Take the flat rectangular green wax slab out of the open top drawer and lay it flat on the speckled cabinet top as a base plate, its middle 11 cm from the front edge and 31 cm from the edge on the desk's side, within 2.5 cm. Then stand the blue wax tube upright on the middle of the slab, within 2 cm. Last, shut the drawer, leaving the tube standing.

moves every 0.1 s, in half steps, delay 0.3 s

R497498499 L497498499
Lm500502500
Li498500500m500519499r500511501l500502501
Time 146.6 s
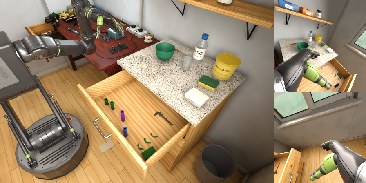C547 R396600263562564546539526412096t515488623i521606624m504606625r487607622l472604602e299614264 L465586421527557423406501467096t515512623i521394624m504394625r487393622l472396602e414630471

R499500498 Li496500500m500544485r500542494l502524507
Li495500500m502555462r502564467l506554496
Lm502542456r503551448l507561468
Li498500500m502518469r502524456l505539455
Lr501504479l501511465
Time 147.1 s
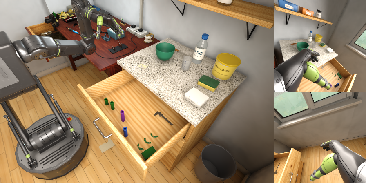C547 R396600263562564546539526412096t515488623i521606624m504606625r487607622l472604602e299614264 L465586421527557423406500467086t515512623i518395624m504427618r487422620l473410608e414630471

Lm500501494l500499483
Lm500500495r500500498
Lr500499496l501500497e506502494
Lr500499496e516508484
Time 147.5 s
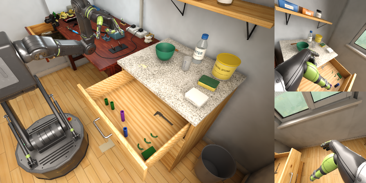C547 R396600263562564546539526412096t515488623i521606624m504606625r487607622l472604602e299614264 L465586421527557423406500467072t515512623i516395624m506456579r490461571l478461564e414630471

Lr500500498e523510478
Lr500500499e524508476
Le522508476
L502498499t500495501i500504501e519506479
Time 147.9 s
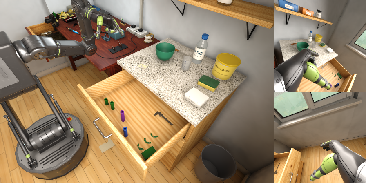C547 R396600263562564546539526412096t515488623i521606624m504606625r487607622l472604602e299614264 L465586421527557423406501467072t515512623i516395624m506456574r490460567l479461560e415631470

L511502494e505504494
L523508486t500494501i500505501e490502507
L542520472t500495501i500506501l500500499e486504509
L560530458t500491502i500510502m500500498r500500498l500500498e489506506
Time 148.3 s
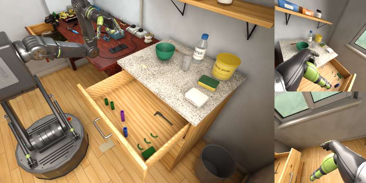C547 R396600263562564546539526412096t515488623i521606624m504606625r487607622l472604602e300614264 L466586421527557423406501467068t515510624i516397625m506456574r490460567l479461560e420633465

L571540444t500499500i500501500m501500500r500500499l500500499
L572546435m500500501l500500501
L566550431499502498500m500500501r500500501l500500501e507506489
L561552426499506498500
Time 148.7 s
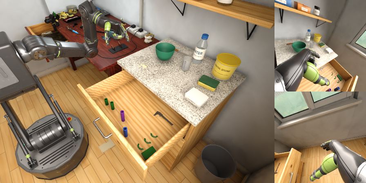C547 R396600263562564546539526412096t515488623i521606624m504606625r487607622l472604602e299614264 L476592413527558423405500467056t515502625i516406626m506456573r490460565l479461559e418633466

L554554424497514499500
L547554424498524501500
L540550429500534500500
L534546435499538498500
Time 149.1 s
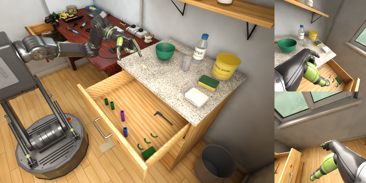C547 R396600263562564546539526412096t515488623i521606624m504606625r487607622l472604602e299614264 L491603398524558422404501471060t515504624i516402625m506456574r490460566l479461560e420634464

L529544439497538499500
L525542440498538501500
L523542438500538500500
L523542438499536498500
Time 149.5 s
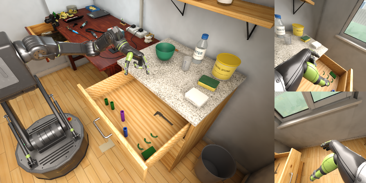C547 R396600263562564546539526412096t515488623i521606624m504606625r487607622l472604602e299614264 L499615382503558419400500497060t515505624i516402625m506456574r490460566l479461560e423631463

L519538446503530497500
L513530456507526496500
R496498501 L511526461511524494500
L511524461518522492500
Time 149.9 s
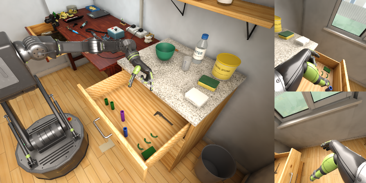C547 R396600263562564546539526412096t515488623i521606624m504606625r487607622l472604602e299614264 L503625369480558421403500525060t515505624i516402625m506456574r490460566l479461560e431623459

L508526458526522488500
L505526456527524485500
L503524457527522485500
L502524460526522483500
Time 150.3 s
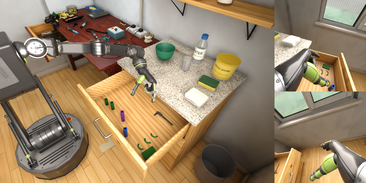C547 R396600263562564546539526412096t515488623i521606624m504606625r487607622l472604602e299614264 L505632360469568434409500542060t515505624i516402625m506456574r490460566l479461560e438621449

L502526460526522481500
L502528460524522482500
L499528458523522480500
L498528461523522478500
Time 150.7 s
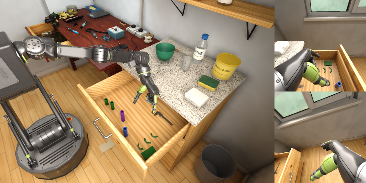C547 R396600263562564546539526412096t515488623i521606624m504606625r487607622l472604602e299614264 L506639352468583455419501558060t515505624i516402625m506456574r490460566l479461560e444622434

L498530461523522478500
L498532461522522476500
L497536457519520475500
L496542455519518475500
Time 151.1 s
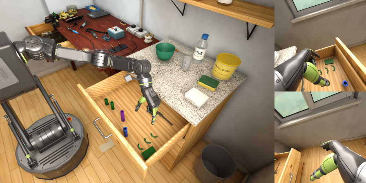C547 R396600263562564546539526412096t515488623i521606624m504606625r487607622l472604602e299614264 L507646343476594475430501571060t515505624i516402625m506456574r490460566l479461560e446622422

L496550455518514478500
L499556456510508484500
L500554466504504492500
L500540481501502497500
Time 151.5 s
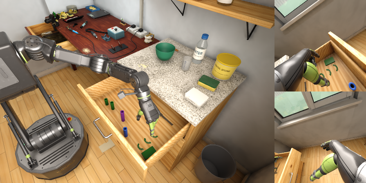C547 R396600263562564546539526412096t515488623i521606624m504606625r487607622l472604602e299614264 L508655335491599493441500581060t515505624i516402625m506456574r490460566l479461560e447623412

L500520492
L499506498
L498498501
hold
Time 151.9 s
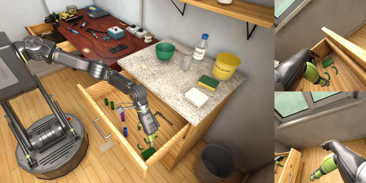C547 R396600263562564546539526412096t515488623i521606624m504606625r487607622l472604602e299614264 L508666328496600497444500583060t515505624i516402625m506456574r490460566l479461560e445626405

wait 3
L496494501
hold
hold
L499506496
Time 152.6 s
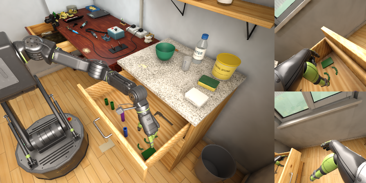C547 R396600263562564546539526412096t515488623i521606624m504606625r487607622l472604602e299614264 L508666328496600496444501583060t515505624i516402625m506456574r490460566l479461560e445627404

L502518493
L505534488
L508546485
L506552486
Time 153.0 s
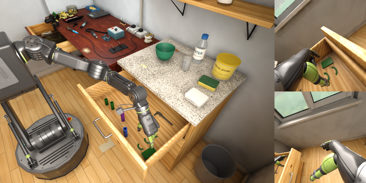C547 R396600263562564546539526412096t515488623i521606624m504606625r487607622l472604602e299614264 L508668328496600496444501583060t515505624i516402625m506456574r490460566l479461560e445627404

L503548491
L501536496
L499520498
L497508499
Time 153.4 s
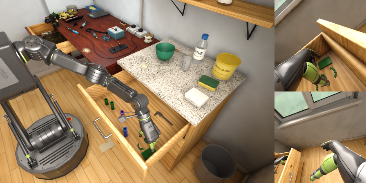C547 R396600263562564546539526412096t515488623i521606624m504606625r487607622l472604602e299614264 L510678325496600496444500583060t515505624i516402625m506456574r490460566l479461560e443629397

L498500501
hold
hold
hold
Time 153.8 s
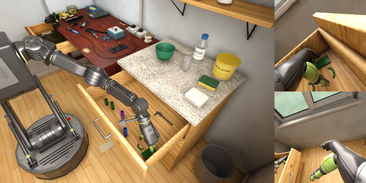C547 R396600263562564546539526412096t515488623i521606624m504606625r487607622l472604602e299614264 L511683324496600496444501583060t515505624i516402625m506456574r490460566l479461560e442630394

L497500499
L499504496
L499506496
L497506497
L497506499
L498506501
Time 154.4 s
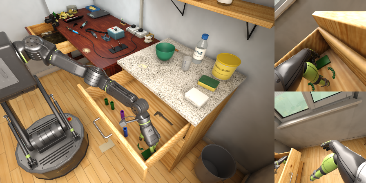C547 R396600263562564546539526412096t515488623i521606624m504606625r487607622l472604602e299614264 L511684323496600496444501583060t515505624i516402625m506456574r490460566l479461560e442630393

L499506503
L498506501
L498506501
L498506501
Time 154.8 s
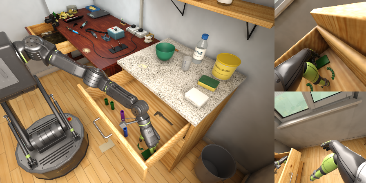C547 R396600263562564546539526412096t515488623i521606624m504606625r487607622l472604602e299614264 L511686323496600496444501583060t515505624i516402625m506456574r490460566l479461560e441630392

L496506501
L496496501
Li499500500
hold
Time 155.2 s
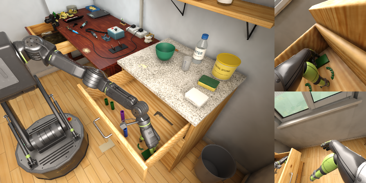C547 R396600263562564546539526412096t515488623i521606624m504606625r487607622l472604602e299614264 L511687323496600496444501583061t515505624i516402625m506456574r490460566l479461560e441630391

hold
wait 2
L498496501
hold
hold
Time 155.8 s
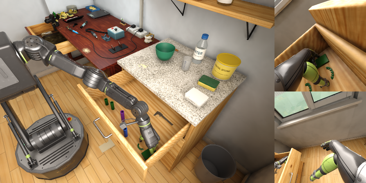C547 R396600263562564546539526412096t515488623i521606624m504606625r487607622l472604602e299614264 L511687323496600496444501583061t515505624i515402625m506456574r490460566l479461560e441630391

L497494499t500494500i501506500
Lt500488500i501512500
L499496498t500488500i500512500
Lt500488500i500512500
L499496498t500488500i500512500
Lt500489500i500512500
L499496498t500490500i500512500
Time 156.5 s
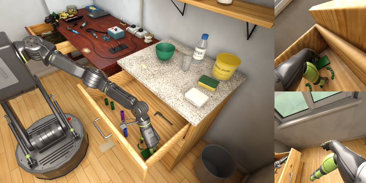C547 R396600263562564546539526412096t515488623i521606624m504606625r487607622l472604602e299614264 L511687323496600496444501583045t515495624i515413625m506456574r490460566l479461560e441629390

Lt500491500i500512500
L499498498t500491500i500505500
Lt500501500
L497498499t500496499i500506499m500500499r500500499l500500499
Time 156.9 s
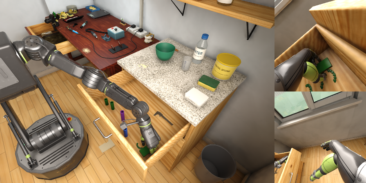C547 R396600263562564546539526412096t515488623i521606624m504606625r487607622l472604602e299614264 L512687322496600496444501583026t515482624i515427626m506456574r490460566l479461560e441629389

L499498498t501492498i502512497m500500497r500500497l501500497
L499498498t501488497i502513496
Lm500500497r500500497
L497498499t501484497i501513497m500500497r500500497l501500498
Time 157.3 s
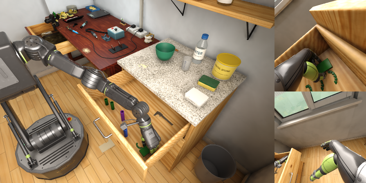C547 R396600263562564546539526412096t515488623i521606624m504606625r487607622l472604602e299614264 L512687322496600496444501583022t515481625i515430626m506456574r490460566l479461559e441628387

L499498498m500500497l500500498
Lt501486498m500500497r500500497l500500498
L497498499m500500497r500500497l500500498
hold
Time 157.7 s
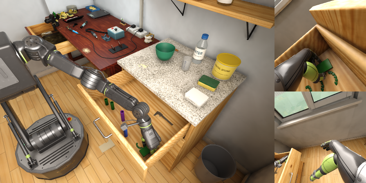C547 R396600263562564546539526412096t515488623i521606624m504606625r487607622l472604602e299614264 L512687321496600496444501583021t515480624i516432625m506456570r490460562l479461556e441627386

Lm500500497r500499498l500499498
hold
hold
L497486503m500499498r500499499l500499499
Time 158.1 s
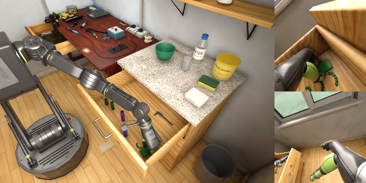C547 R396600263562564546539526412096t515488623i521606624m504606625r487607622l472604602e299614264 L512687321496600496444501583021t515480624i515432625m506456566r490460559l479460553e440625384

L495468506
L493440511t502485497r499499499l500499499
L488418516
L486402521500496500500
L488394527500492500500t501486498r500499499
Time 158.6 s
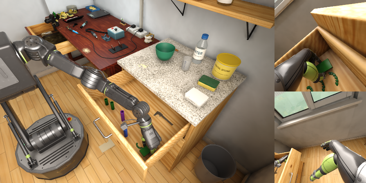C547 R396600263562564546539526412096t515488623i521606624m504606625r487607622l472604602e299614264 L512684321496600496444501583021t515480624i515432625m506455563r490459557l478459552e441627388

L492394536500492500500
L498398547500490500500
L503404558499490503500
L509414568499490503500
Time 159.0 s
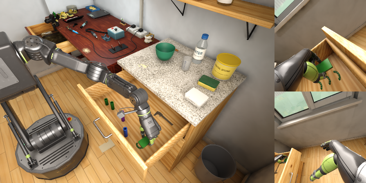C547 R396600263562564546539526412096t515488623i521606624m504606625r487607622l472604602e299614264 L510665326497600497441501581021t516480624i515432625m506455563r490458557l478458551e445626401

L517426581500492500500e510464551
L521438588500492500500
L526452595500490500500
L529462598500490500500
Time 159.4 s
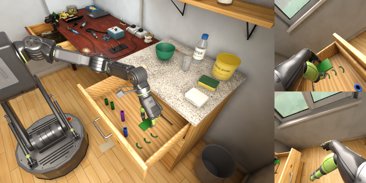C547 R396600263562564546539526412096t515488623i521606624m504606625r487607622l472604602e299614264 L511645338497600496435501576021t516480625i515432625m506455563r490458556l478458551e447620412

L531470599500490500500
L531476599500492500500
L532480601503492501500t500486497r500499499
L534478601502490499500
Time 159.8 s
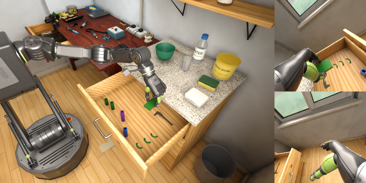C547 R396600263562564546539526412096t515488623i521606624m504606625r487607622l472604602e299614264 L517635359497600495430501571021t516480625i515432625m506455563r490458556l478458551e448614424

L534478601502490499500
L532480601500490500500
L532482601500490500500
L532490595501490497500
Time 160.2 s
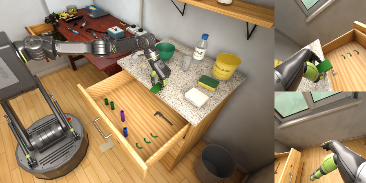C547 R396600263562564546539526412096t515488623i521606624m504606625r487607622l472604602e299614264 L525631381497600495425501566021t515480625i515432625m506455563r490457556l478458551e447610432

L522518571
L512544544502496499500
L505548522
L500536506
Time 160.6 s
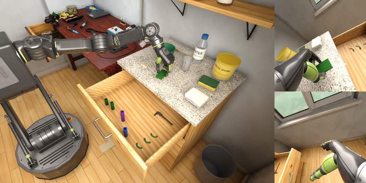C547 R396600263562564546539526412096t515488623i521606624m504606625r487607622l472604602e299614264 L533628403497600495420501561021t515480625i515432625m506455563r490457556l478458551e447605434

L498522501
L496510499
L496502499
hold
